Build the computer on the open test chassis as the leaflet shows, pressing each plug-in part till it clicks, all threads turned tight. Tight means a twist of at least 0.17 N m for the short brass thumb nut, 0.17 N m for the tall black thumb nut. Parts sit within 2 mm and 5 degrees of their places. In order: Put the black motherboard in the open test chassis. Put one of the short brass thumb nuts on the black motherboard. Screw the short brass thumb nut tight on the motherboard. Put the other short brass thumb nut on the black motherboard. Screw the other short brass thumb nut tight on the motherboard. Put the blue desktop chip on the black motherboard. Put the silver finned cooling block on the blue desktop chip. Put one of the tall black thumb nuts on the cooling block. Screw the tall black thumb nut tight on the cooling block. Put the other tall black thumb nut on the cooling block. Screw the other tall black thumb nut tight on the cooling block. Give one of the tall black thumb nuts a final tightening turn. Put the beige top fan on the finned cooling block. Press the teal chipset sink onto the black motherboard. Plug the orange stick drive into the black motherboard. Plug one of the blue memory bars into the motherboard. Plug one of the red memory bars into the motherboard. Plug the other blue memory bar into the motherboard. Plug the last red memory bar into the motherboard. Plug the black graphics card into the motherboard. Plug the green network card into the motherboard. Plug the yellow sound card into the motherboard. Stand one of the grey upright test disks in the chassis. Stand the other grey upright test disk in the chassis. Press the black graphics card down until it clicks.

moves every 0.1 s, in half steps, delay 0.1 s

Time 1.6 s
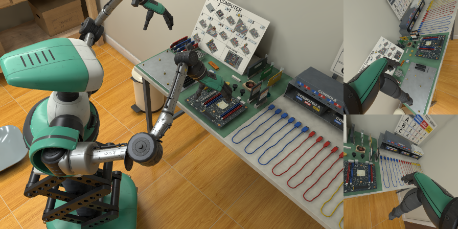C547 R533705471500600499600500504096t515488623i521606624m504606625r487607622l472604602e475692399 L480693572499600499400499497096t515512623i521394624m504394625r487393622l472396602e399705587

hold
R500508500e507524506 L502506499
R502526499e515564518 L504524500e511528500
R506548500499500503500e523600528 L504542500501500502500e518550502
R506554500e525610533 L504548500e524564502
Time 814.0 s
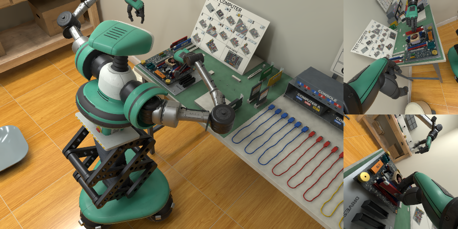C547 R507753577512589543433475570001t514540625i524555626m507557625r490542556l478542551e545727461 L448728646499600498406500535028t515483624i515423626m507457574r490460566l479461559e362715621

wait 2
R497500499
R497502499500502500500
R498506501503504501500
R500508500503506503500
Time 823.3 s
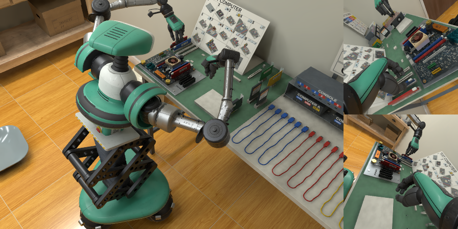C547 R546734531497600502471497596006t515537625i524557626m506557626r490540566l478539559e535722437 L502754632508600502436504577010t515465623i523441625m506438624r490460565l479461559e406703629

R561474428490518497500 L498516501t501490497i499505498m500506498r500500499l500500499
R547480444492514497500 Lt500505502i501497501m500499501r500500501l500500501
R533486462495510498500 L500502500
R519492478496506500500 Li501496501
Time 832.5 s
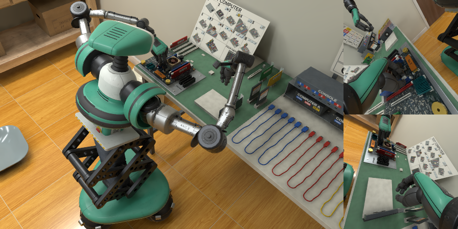C547 R555730520498600497481503598006t515537625i524557626m506557626r490540566l478539559e532722433 L480758589513599504436506576003t515462624i524445626m506444624r490457556l478459551e379705626

L501492502t500502500i500498500m500498500
L500486500t500502500i500498500m500498500
L500480500t500502500i500497500m500497500
L498478501t500499500i501500500m500502500r500501502l500501501
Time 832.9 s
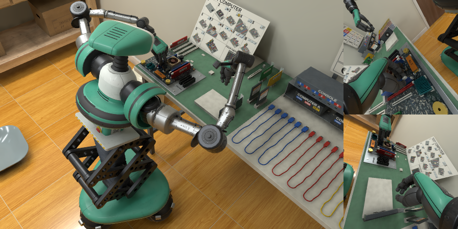C547 R555730520498600497481503598006t515537625i524557626m506557626r490540566l478539559e532722433 L480756590514599504436506576008t515465625i524442626m506442625r490457556l478459551e378704626

L495480508496500500500i500501500m500502501r500500504l501503503
L491486516489502500500r500501504l501502505
L504494526484502502500r500503504
L519500533482502503500r500502504
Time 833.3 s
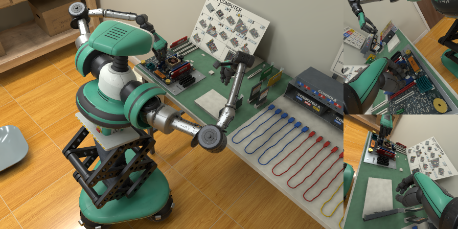C547 R555730520499600497481503598006t515537625i524557626m506557626r490540566l478539559e532722433 L479753592513599497436511576005t515463624i524443626m506444626r490459561l479461555e377706626

L533502537481502501500r500501505l500500502
L539502536483502500500
L533502530487502499500l500500502
L522502519491500499500r500500501
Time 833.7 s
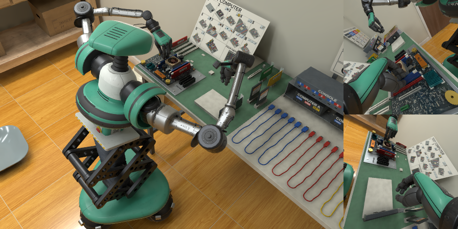C547 R555730520498600497481503598006t515537625i524557626m506557626r490540566l478539559e532722433 L486753599513598485437520575005t515463625i524443626m506444626r490460565l478461557e384706628

L510500509496500500500l501500502
hold
hold
hold
L500502500
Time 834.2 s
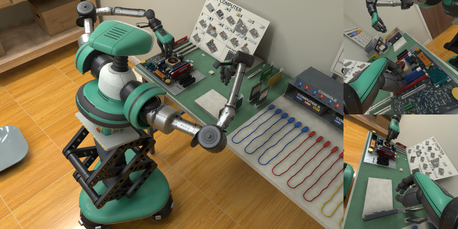C547 R555730520498600497481503598006t515537625i524557626m506557626r490540566l478539559e532722433 L488753600513598483437521575005t515463625i524443626m506444626r490460566l479461559e386706629

L501508502
L501514502497500499500
L501514502
L498516501500500500500m500499500
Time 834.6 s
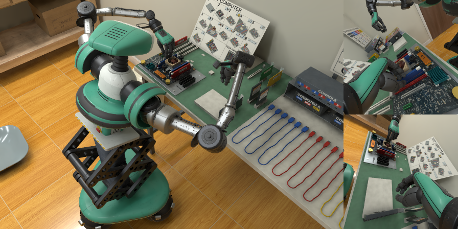C547 R555730520499600497481503598006t515537625i524557626m506557626r490540566l478539559e532722433 L488755600514597482437523575004t515463625i524443625m506444625r490460566l479461559e386707629

L498518501
L501520502m501498501
L501522502
L501522502
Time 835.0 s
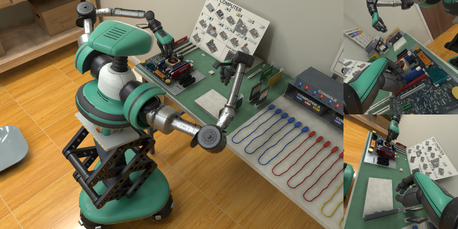C547 R555730520499600497481502598006t515537625i524557626m506557626r490540566l478539559e532722433 L488755600514597482437523574005t515463625i524443625m506444625r490460566l479461559e386707629

hold
L498524501
Lm500498501
hold
Lm500498502
hold
L500524500
hold
L501520502m500497502
L501510502
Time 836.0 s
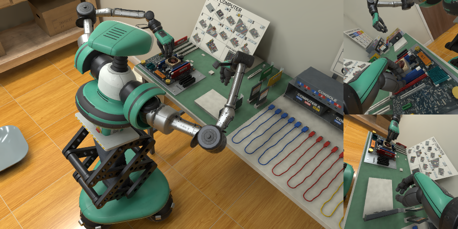C547 R555730520499600497481502598006t515537625i524557626m506557626r490540566l478539559e532722433 L488755600515597482438524574005t515463625i524443625m506444625r490460566l479461559e386707629

L500502500
L500494500m500497502
L502480506t500505500i500495500m500491502
L505462513m500491501
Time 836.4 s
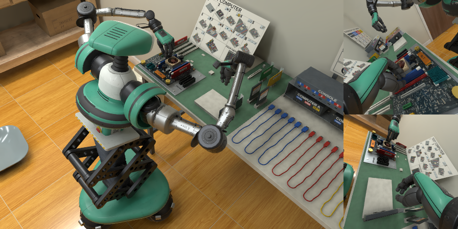C547 R555730520498600497481503598006t515537625i524557626m506557626r490540566l478539559e532722433 L488753601513598482437522575011t515465625i524441626m506438627r490460566l479461559e386707629

L511462534501498497500m500497499
L523478566503498492500t500502500
L533496592503498490500m500503499
L538504606505498490500
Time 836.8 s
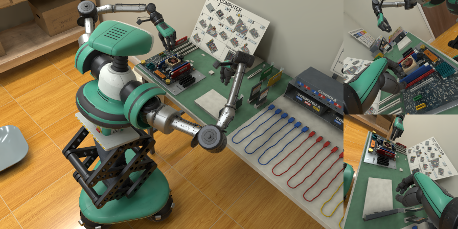C547 R555730520499600497481503598006t515537625i524557626m506557626r490540566l478539559e532722433 L494749616519597484438524574016t515468624i524438626m506437626r490460566l479461559e389706629

L539504609505498490500
L539502609507496489500
L537504604505496490500
L533506594505498490500
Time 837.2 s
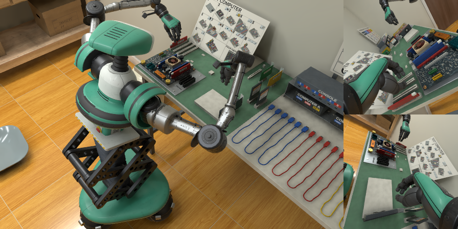C547 R555730520499600497481503598006t515537625i524557626m506557626r490540566l478539559e532722433 L502749638526596487438527574015t515468624i524438626m506438626r490460566l479461559e400707631

L526516574503498492500
L517532545505498496500
L507540519
L502532506
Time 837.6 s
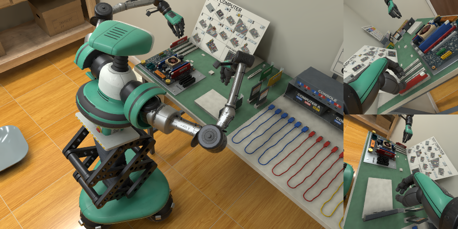C547 R555730520499600497481503598006t515537625i524557626m506557626r490540566l478539559e532722433 L505755646529595490438527574015t515468624i524438626m506438626r490460566l479461559e407711631

L500518500
hold
hold
hold
